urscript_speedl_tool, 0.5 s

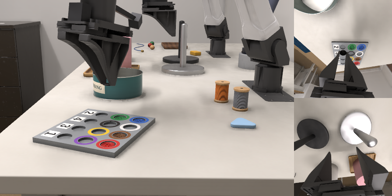R 80 78 1046, 2 100 -1, 1 -2 -100, 75. L -67 124 564, -11 98 -16, 83 0 -56, 19. Camera 193, 0 27 96, 100 -1 0

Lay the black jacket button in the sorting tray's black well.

speedl(in_tool([0.000, 0.000, 0.000, 0.00, 0.00, 0.00]), a=5) # right
rq_move(0) # right
speedl(in_tool([-0.072, 0.078, 0.086, 0.20, -0.12, 0.88]), a=5) # left
rq_move(192) # left
